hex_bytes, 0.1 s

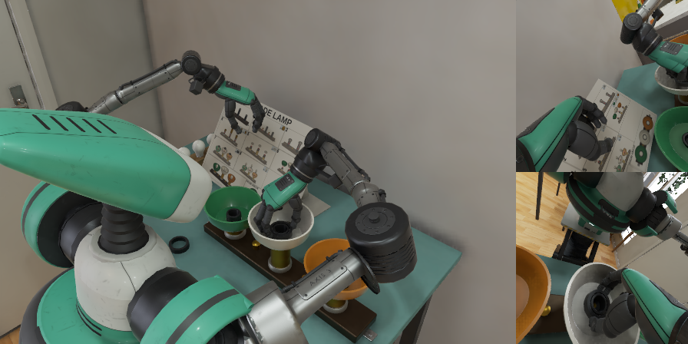R 43 675 741, 0 100 -1, -94 0 -35, 47, tips 15 14 124, 24 77 125, 6 77 125, -10 40 58, -21 40 53. L -38 548 996, 15 99 0, -99 15 1, 27, tips 15 -25 125, 21 -68 125, 4 -67 125, -13 -68 122, -27 -71 109. Base. Camera 823, -1 57 82, 100 1 0

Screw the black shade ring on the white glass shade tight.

800800800803801A70A9580080080080080080080080080080180A7F37FB80C7F3800800800800800800B7A800800800800800800800800800800800800800800800800800800
